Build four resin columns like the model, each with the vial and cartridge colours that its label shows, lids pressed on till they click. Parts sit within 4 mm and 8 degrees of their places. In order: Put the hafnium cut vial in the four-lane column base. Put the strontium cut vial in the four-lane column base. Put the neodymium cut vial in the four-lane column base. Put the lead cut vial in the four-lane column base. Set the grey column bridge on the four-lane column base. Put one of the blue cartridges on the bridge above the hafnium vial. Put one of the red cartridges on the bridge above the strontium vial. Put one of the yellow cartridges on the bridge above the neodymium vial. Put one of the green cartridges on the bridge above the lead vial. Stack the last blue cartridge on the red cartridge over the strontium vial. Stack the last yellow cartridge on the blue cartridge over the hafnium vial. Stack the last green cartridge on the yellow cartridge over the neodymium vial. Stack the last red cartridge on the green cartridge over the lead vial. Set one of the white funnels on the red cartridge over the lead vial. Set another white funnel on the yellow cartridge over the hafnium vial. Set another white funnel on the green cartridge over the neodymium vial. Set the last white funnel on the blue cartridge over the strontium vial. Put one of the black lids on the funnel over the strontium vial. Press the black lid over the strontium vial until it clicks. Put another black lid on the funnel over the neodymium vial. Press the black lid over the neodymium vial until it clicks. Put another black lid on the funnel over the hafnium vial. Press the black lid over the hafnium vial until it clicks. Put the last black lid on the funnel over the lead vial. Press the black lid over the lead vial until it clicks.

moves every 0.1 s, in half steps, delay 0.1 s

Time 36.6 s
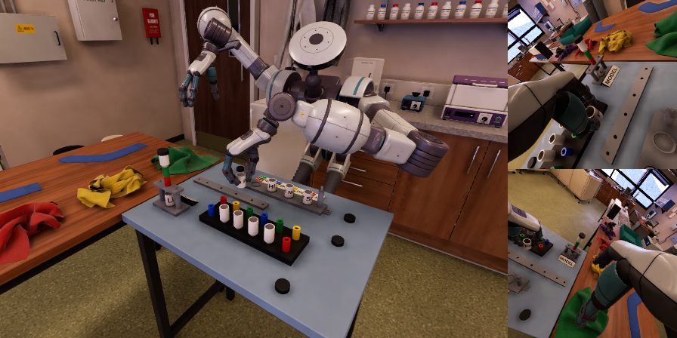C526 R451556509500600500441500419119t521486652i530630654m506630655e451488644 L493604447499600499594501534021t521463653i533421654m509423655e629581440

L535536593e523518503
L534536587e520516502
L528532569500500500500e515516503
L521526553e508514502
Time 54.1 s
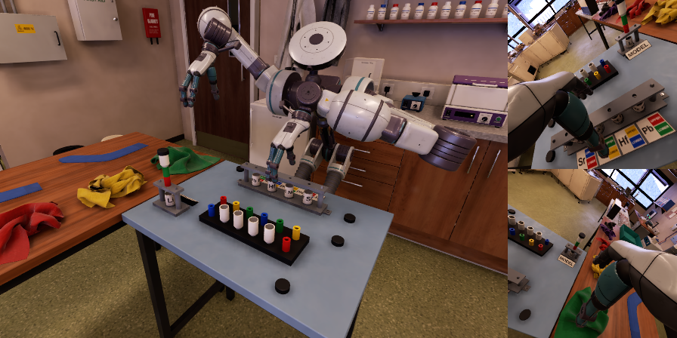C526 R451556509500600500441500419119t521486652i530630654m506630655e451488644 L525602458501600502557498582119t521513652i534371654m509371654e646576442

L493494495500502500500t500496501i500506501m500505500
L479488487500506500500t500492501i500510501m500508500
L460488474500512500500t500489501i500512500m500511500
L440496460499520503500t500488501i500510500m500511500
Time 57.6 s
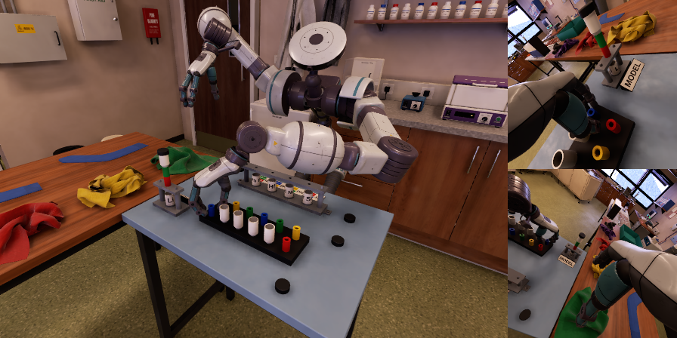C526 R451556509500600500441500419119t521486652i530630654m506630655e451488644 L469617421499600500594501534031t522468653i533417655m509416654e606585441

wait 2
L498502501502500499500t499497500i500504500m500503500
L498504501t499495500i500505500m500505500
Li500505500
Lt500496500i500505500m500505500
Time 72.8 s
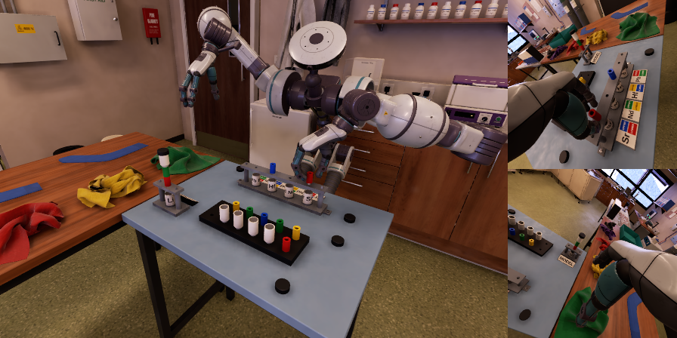C526 R451556509500600500441500419119t521486652i530630654m506630655e451488644 L546598443500600501599500517033t521469653i534416654m509415654e680577455

L515468503
L523488503
L525500504
L523508503
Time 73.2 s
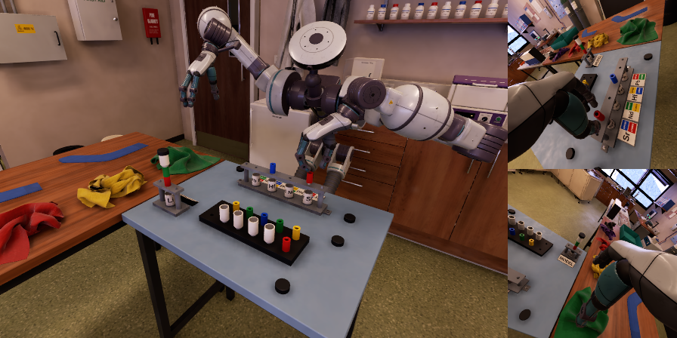C526 R451556509500600500441500419119t521486652i530630654m506630655e451488644 L549591444500600501599500517031t521468653i534416654m509416654e681575456

L513516502
L503522501
L499528498
L497532499
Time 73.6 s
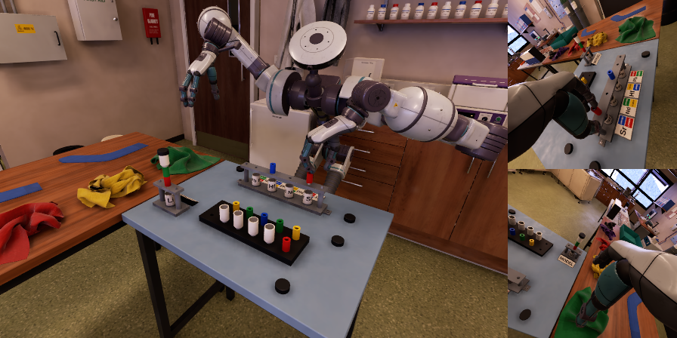C526 R451556509500600500441500419119t521486652i530630654m506630655e451488644 L552593444500600501599500517031t521468653i534416654m509416654e685575458

L499536498500500500500
L500538496m501498501
hold
Li499497502m501496502
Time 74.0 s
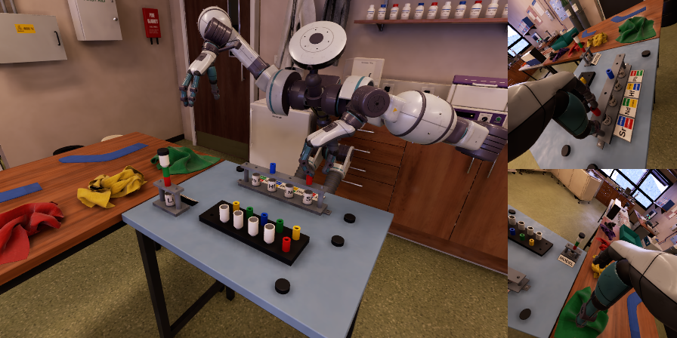C526 R451555509500600500441500419119t521486652i530630654m506630655e451488644 L552596445498600501599502517029t521468653i534418653m509419653e686576459

hold
Li499496502m501495502
L500530496m501495503
L500528496i499495502m501494503
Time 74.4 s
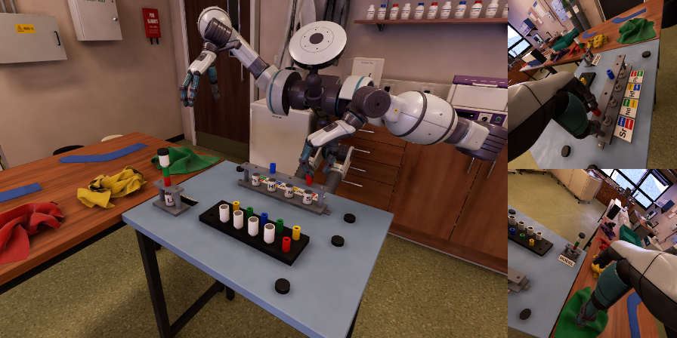C526 R451555509500600500441500419119t521486652i530630654m506630655e451488644 L552596445497600501599503517029t521468653i534418654m509419653e687576459

L500514496
L497500495i499495502m501493503e488492491
L484484493501502495500i500496501
L470472492500504496500
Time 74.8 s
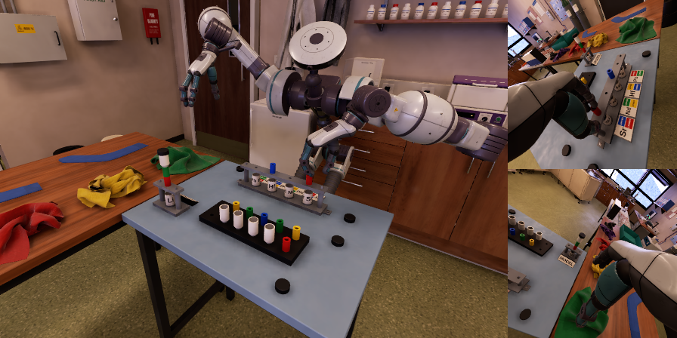C526 R451556509500600500441500419119t521486652i530630654m506630655e451488644 L552595444498600501599502517032t521468653i533415656m509416655e686576459

L443478484499504498500i501501499m500502499
L415496477499506498500i501503498m499504498
L403512472499508498500i500503499
L398522471498508501500e405512462
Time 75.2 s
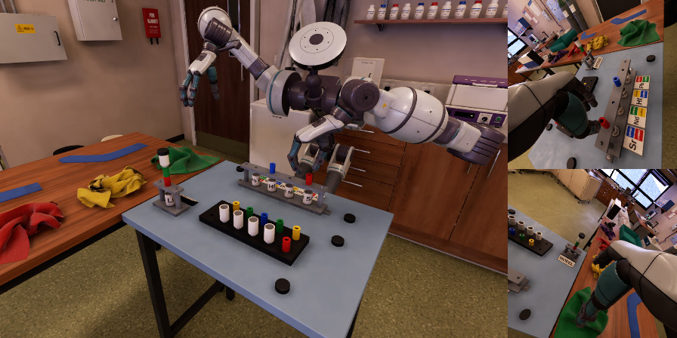C526 R451555509499600500441500419119t521486652i530630654m506630655e451488644 L540592441500600501599500513033t521468653i534415655m510414655e672577451

L400528470498506501500e406510469
L401528472498506501500e406514473
L402530473498508501500e409514478
L402536471498508501500
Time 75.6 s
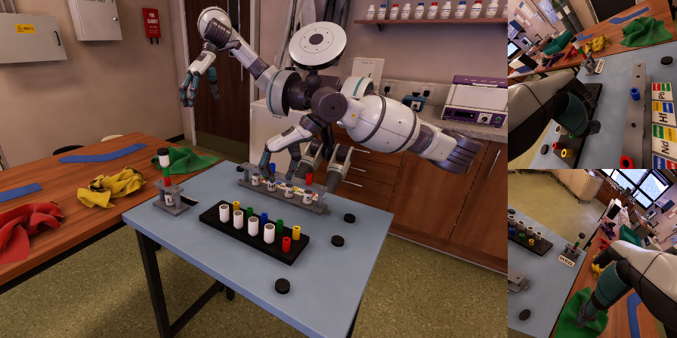C526 R451556509499600500441500419119t521486652i530630654m506630655e451488644 L518597434500600501600499508031t521468653i533416655m509416655e651579443

L404538470497508502500
L406540473497506502500
L415542477499506503500
L431544480499506503500
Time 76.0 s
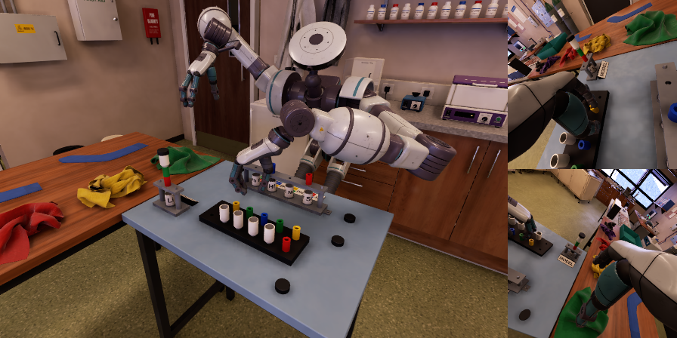C526 R451556509499600500441500419119t521486652i530630654m506630655e451488644 L497605428501600501600499502031t521468653i533416655m509416655e630583440

L460548486
L487548494e499516503
L502534499
L504516500
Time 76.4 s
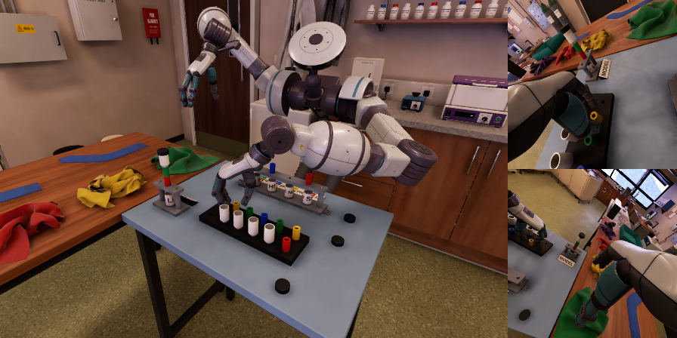C526 R451556509500600500441500419119t521486652i530630654m506630655e451488644 L487615425500600501600500499031t521468653i533416655m509416655e621588441

hold
hold
hold
hold
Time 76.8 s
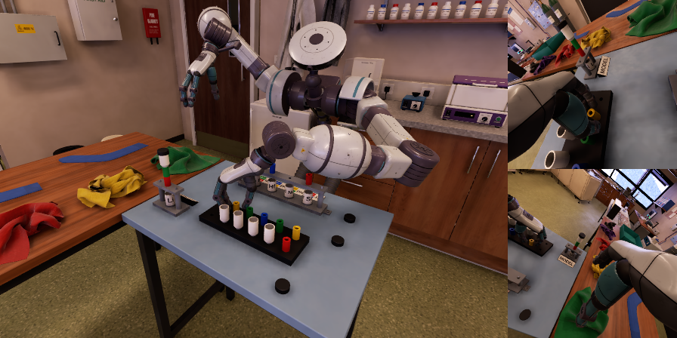C526 R451556509500600500441500419119t521486652i530630654m506630655e451488644 L488617425500600500600500499031t521468653i533416655m509416655e622588441

hold
L500502500t500498500i500504500m500504500
L500504500t500496500i500505500m500505500
L498504501i500505500m500505500
Lt500497500i500506500m500505500
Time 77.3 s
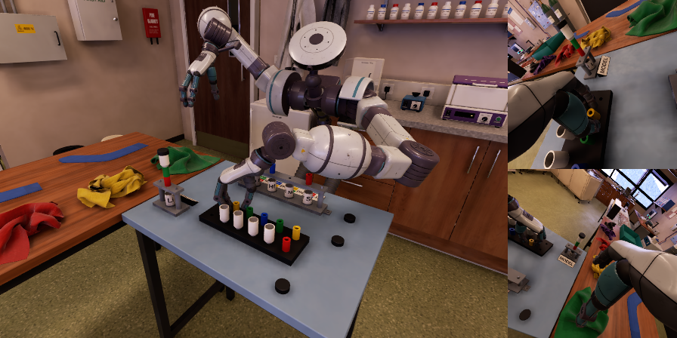C526 R451556509500600500441500419119t521486652i530630654m506630655e451488644 L488618425499600500600501499025t521465653i533420655m509420655e622589441

Lt500497500i500505500m500505500
Lt500497500i500506500m500505500
Lt500496500i500506500m500505500
L502498499t500496500i500506500m500505500
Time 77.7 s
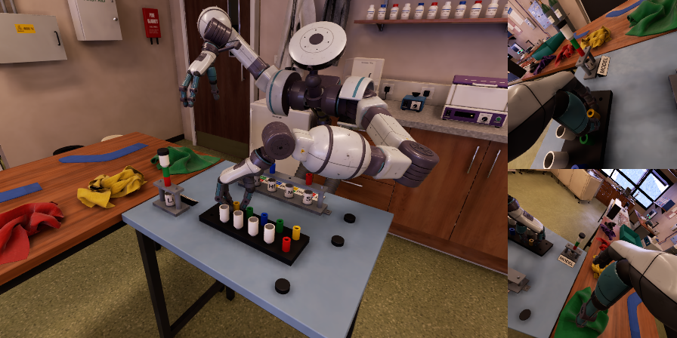C526 R451556509500600500441500419119t521486652i530630654m506630655e451488644 L487618426499600500600501499015t521462653i533427655m509426655e622589441

L500488500t500501500i500501499m500505500
L500474500i500500499m500503500
L504456502t501492498i499505498m500502498
L514446508499498498500t501486497i499508499m500503498
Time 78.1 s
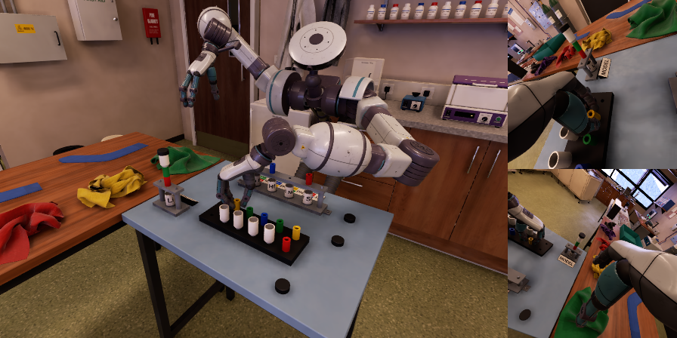C526 R451556509500600500441500419119t521486652i530630654m506630655e451488644 L488614425499600500600501499013t521463653i534429655m509430655e622588441

L540450526499494498500
L568458542500492500500t501488497i499508498m500505498e572478500
L586466550503492501500t502488497i498508497
L590468552503490501500t502486496i498509496m499506497
